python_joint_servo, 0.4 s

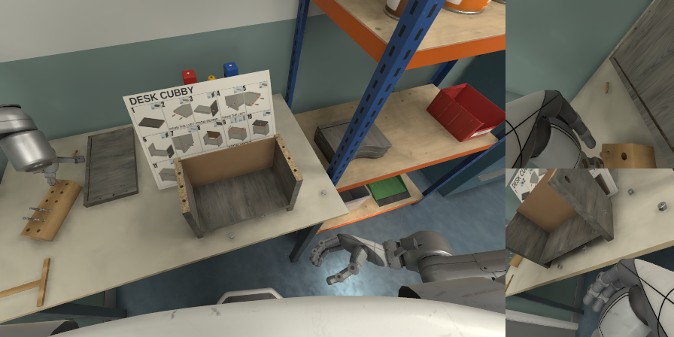R joints 24 83 -100 135 54 11 69, 226 -191 864, -44 85 -29, 85 29 -44, 46, tips 14 20 134, 25 82 135, 6 82 135, -12 83 131. L joints 67 79 -99 94 -139 60 -104, 550 569 878, -19 37 -91, -89 -45 0, 6, tips 16 -35 135, 17 -66 135, 7 -47 80, -11 -44 72. Torso joints 794. Base. Head -5 56. Camera 125 -6 1481, 56 -5 -83, -9 -100 0
right.servo_j([0.413, 1.454, -1.738, 2.349, 0.941, 0.195, 1.207])
right.gripper.move(0.046)
right.move_thumb(0.014, 0.020, 0.134)
right.move_index(0.025, 0.082, 0.135)
right.move_middle(0.006, 0.082, 0.135)
right.move_ring(-0.012, 0.083, 0.131)
left.servo_j([1.173, 1.384, -1.726, 1.642, -2.428, 1.045, -1.815])
left.gripper.move(0.006)
left.move_thumb(0.016, -0.035, 0.135)
left.move_index(0.017, -0.066, 0.135)
left.move_middle(0.007, -0.047, 0.080)
left.move_ring(-0.011, -0.044, 0.072)
torso.move(0.794)
base.move(0.000, 0.000, 0.000)
head.move(-0.089, 0.976)

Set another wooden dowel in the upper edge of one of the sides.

right.servo_j([0.413, 1.454, -1.739, 2.349, 0.940, 0.196, 1.207])
right.move_thumb(0.014, 0.019, 0.134)
left.servo_j([1.147, 1.359, -1.727, 1.624, -2.457, 1.038, -1.784])
left.gripper.move(0.005)
left.move_thumb(0.016, -0.035, 0.134)
